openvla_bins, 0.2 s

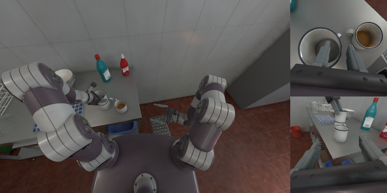R 59 108 698, -96 -19 21, 24 -94 25, 94. L -304 13 743, 29 5 95, 75 60 -26, 40. Head 0 56. Camera 772, 0 -56 -83

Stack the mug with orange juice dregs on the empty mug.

128 128 128 128 128 128 255 128 128 128 128 128 128 110 128 128
